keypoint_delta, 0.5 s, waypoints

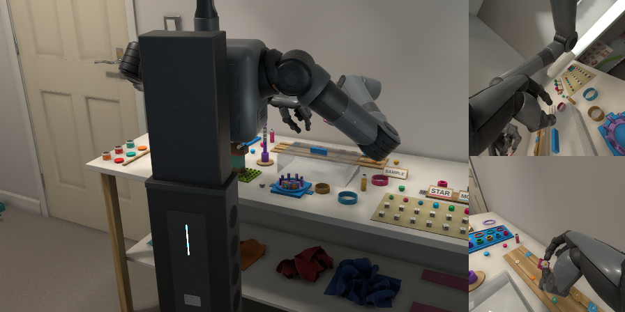R 316 581 1722, -51 85 10, 10 -6 99, 7, tips 17 29 108, 25 60 109, 6 44 65, -13 42 58. L 203 534 1540, 45 89 -5, -80 43 41, 10, tips 17 -28 124, 25 -64 125, 6 -44 74, -13 -40 66. Base. Camera 725, -1 38 93, 100 3 0

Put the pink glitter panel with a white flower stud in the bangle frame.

R508462460440446506436445493t501504499i500496498m500500500r500499501 L507460534523490529532478546t500500500i500500500m500500500r500500500 B500500500
